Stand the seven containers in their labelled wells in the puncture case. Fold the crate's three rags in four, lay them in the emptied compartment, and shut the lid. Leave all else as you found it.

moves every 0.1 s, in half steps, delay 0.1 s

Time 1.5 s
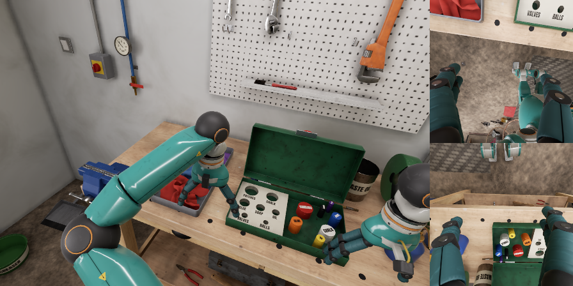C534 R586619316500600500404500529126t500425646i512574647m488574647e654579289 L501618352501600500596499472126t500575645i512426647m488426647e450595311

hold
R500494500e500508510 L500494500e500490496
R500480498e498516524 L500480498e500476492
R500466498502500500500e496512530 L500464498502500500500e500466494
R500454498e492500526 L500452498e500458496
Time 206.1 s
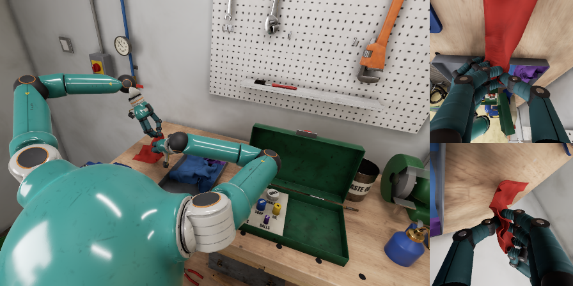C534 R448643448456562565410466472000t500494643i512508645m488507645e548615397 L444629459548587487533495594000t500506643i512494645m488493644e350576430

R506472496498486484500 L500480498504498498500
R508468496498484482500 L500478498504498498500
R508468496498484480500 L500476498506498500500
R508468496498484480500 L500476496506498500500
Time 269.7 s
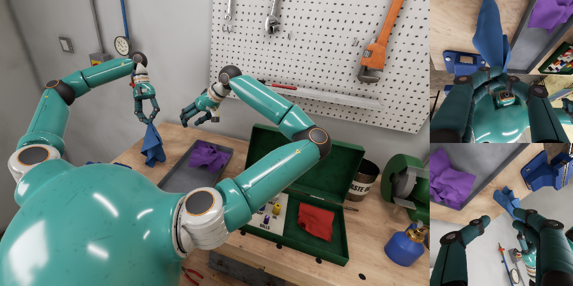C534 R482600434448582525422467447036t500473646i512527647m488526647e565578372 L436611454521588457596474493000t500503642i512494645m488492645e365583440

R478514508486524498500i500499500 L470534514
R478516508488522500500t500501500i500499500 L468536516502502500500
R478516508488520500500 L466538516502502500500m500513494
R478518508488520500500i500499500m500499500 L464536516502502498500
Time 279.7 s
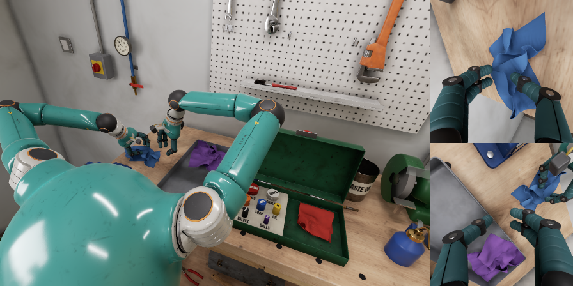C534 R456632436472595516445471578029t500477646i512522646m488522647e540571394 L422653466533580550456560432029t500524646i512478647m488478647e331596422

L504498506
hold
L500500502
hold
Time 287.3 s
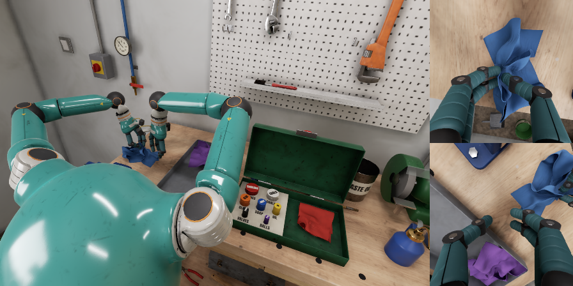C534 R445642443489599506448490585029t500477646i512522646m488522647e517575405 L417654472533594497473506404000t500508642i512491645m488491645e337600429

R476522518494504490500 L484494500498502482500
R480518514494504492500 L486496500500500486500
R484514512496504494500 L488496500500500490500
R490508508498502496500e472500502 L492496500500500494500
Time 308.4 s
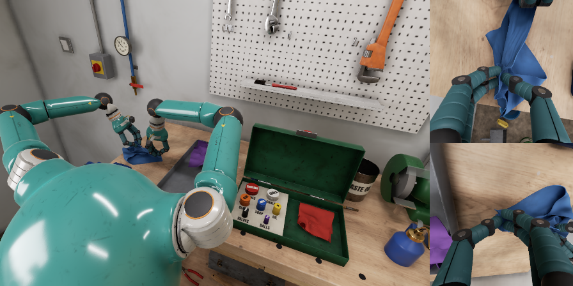C534 R442651453490599513402488518000t500493643i512507645m488509645e514585408 L413652471548588495473509404000t500508642i512492644m488491645e331600423

hold
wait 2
L500496500
L500490498498500498500
L502480494496500496500
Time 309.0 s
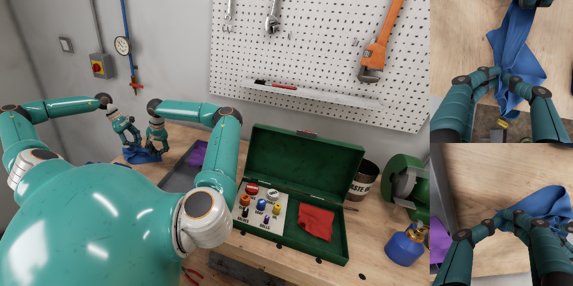C534 R442651453490599513402488519000t500493643i512507645m488509645e513585409 L413652471548588495474509404000t500508642i512492644m488491645e331600423

L502474492496500494500
L504470492494500494500
L504470490494498494500
L506468490494498492500
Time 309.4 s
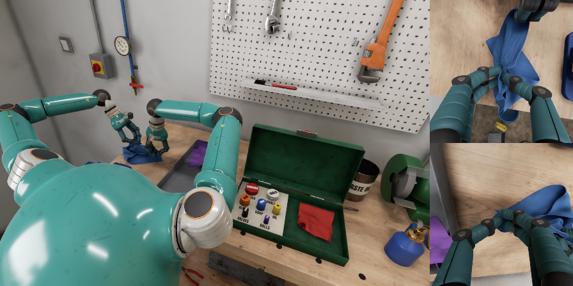C534 R442651453490599513402488519000t500493643i512507645m488509645e513585409 L413647470551585492474507404000t500508642i512492644m488491645e330599422

L506468490494500492500
L508470490494500492500
L510470488494500492500
L510470488494500492500
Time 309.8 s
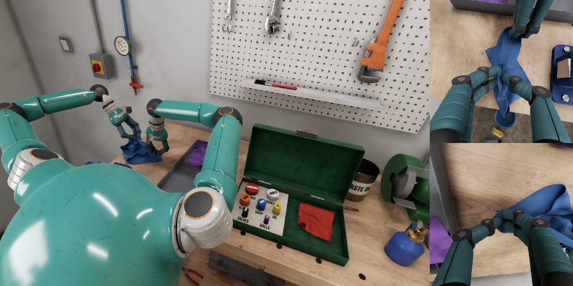C534 R442651453490599513402488519000t500493643i512507645m488509645e513585409 L415640467556582489475504403000t500508642i512492644m488491645e329597421

L510472488494500494500
L510474488494498494500
L510474488494498494500
L508480492496500494500
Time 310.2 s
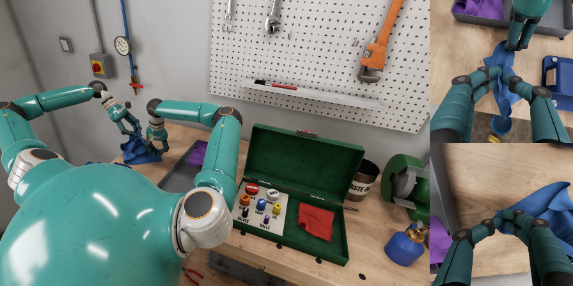C534 R442651453490599513402488519000t500493643i512507645m488509645e513585409 L417634464560578486476501403000t500508642i512492645m488491645e329596421

L504488496
L502494498498500498500i500511495m500512495
hold
hold
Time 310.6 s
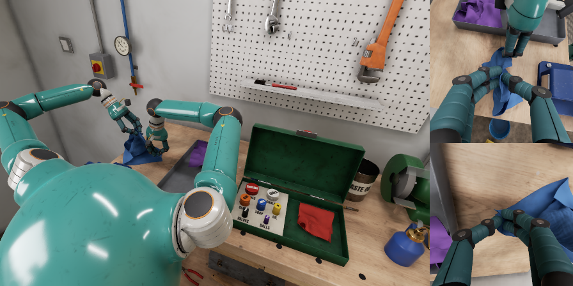C534 R442651453490599513402488518000t500493643i512507645m488509645e513585409 L419631463563576484476500403000t500508643i512493644m488493644e329596421

Lt500485492
hold
Lt500489495i500508497m500508497
L498498502t500493497i500504498m500505498
L496498502t500496498i500502499m500503499
L496496502t500497499i500501500m500502500
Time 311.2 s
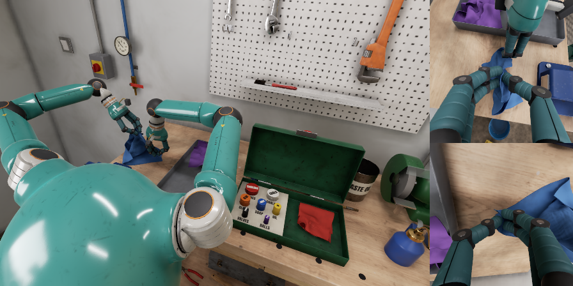C534 R442651453490599513402488518000t500493643i512507645m488509645e513585409 L418630463563576484476499403000t500508643i512494644m488493645e329596421

L496496502t500499500i500500501m500501500
L496496500i500499501m500501500
L496496500t500500501
L496498502
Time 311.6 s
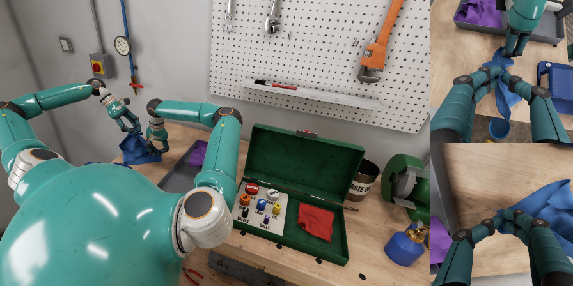C534 R443651453490599513402488519000t500493643i512507645m488509645e513585409 L418630463563576484476499403000t500507643i512493645m488493645e329596421

L496498502t500501501
L496498502
R500500500 L496496502m500500501
Li500500501
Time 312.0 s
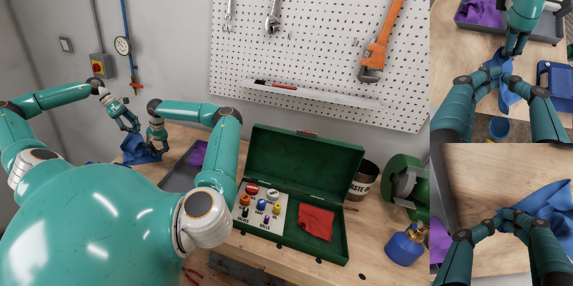C534 R443651453490599513402488519000t500493643i512507645m488509645e513585409 L417629464563576484476499403000t500508644i512493645m488493645e329596420

L498496502
L496496502
Lt500499500
L496498500m500501500
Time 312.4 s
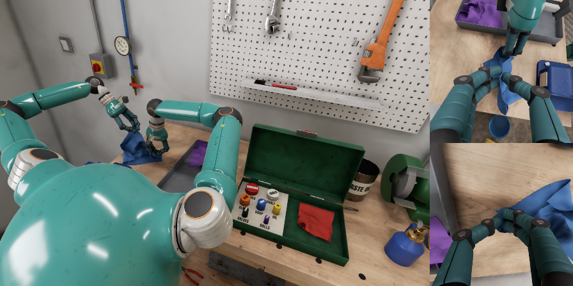C534 R443651453490599513402488519000t500493643i512507645m488509645e513585409 L416628464563576484476499403000t500508644i512492646m488493646e329595420

L496498502
L498498502i500501500
L500498500
hold
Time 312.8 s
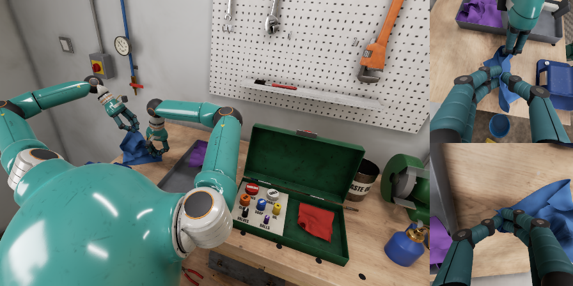C534 R442651453490599513402488519000t500493643i512507645m488509645e513585409 L415628464563576484476499403000t500508644i512493646m488493646e329595420

L498500500
hold
hold
hold
